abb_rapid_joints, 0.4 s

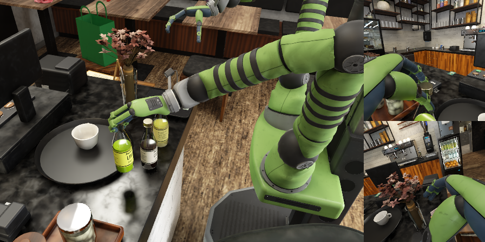R joints -55 -16 -42 126 1 12 22, 530 -152 301, 22 74 -64, 98 -18 13, 118, tips 15 -28 141, 23 110 144, 6 110 144. L joints 22 -6 23 135 60 -45 -24, 576 374 224, 66 4 -75, -43 -80 -42, 20, tips 15 -27 147, 24 -62 144, 5 -61 143. Torso joints 422. Camera 259 990 772, 17 -77 -61, -97 -25 4
T_ROB_R: MoveAbsJ [-54.7,-16.1,-42.1,126.3,1.0,11.5,22.2], vmax, fine, tool0;
T_ROB_R: g_MoveTo 118.1;
T_ROB_R: Set_thumb [15.1,-27.7,140.8];
T_ROB_R: Set_index [23.2,110.2,143.8];
T_ROB_R: Set_middle [6.2,110.4,143.8];
T_ROB_L: MoveAbsJ [22.0,-6.2,23.4,135.3,59.8,-45.2,-24.3], vmax, fine, tool0;
T_ROB_L: g_MoveTo 19.9;
T_ROB_L: Set_thumb [15.0,-26.8,146.9];
T_ROB_L: Set_index [23.7,-62.4,143.7];
T_ROB_L: Set_middle [5.4,-60.9,143.3];
Set_torso [422.2];

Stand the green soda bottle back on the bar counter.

T_ROB_R: MoveAbsJ [-54.6,-16.1,-42.0,126.3,1.0,11.5,22.2], vmax, fine, tool0;
T_ROB_L: MoveAbsJ [27.9,-8.2,19.9,141.6,53.4,-47.9,-15.3], vmax, fine, tool0;
T_ROB_L: g_MoveTo 4.8;
T_ROB_L: Set_thumb [17.9,-52.2,144.3];
T_ROB_L: Set_index [21.0,-46.2,137.4];
T_ROB_L: Set_middle [5.8,-51.6,140.0];
